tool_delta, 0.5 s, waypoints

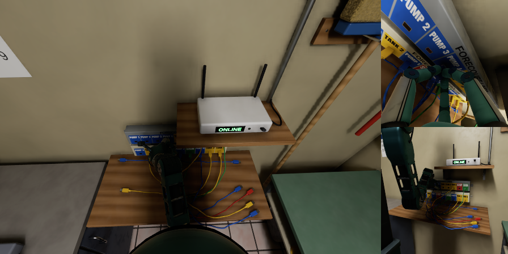R -106 607 466, 11 45 89, 90 -42 10, 8, tips 0 -17 152, 2 1 150, -15 9 152. Base. Camera 1678, 0 73 68, 100 0 0

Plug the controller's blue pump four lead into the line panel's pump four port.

R480493486494525497508t500496499i503502500m497502499 B500500500
